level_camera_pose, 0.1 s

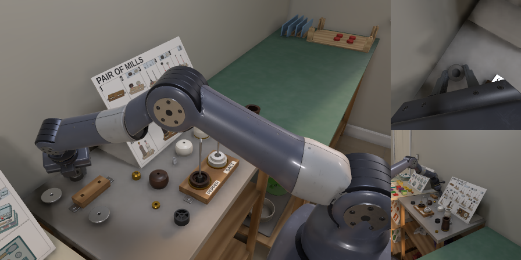R -346 625 669, -13 89 43, 96 0 29, 39. Base. Camera 648, 0 58 82, 100 -1 0
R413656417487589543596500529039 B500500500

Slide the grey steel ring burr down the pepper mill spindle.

R414654417487589543596500529029
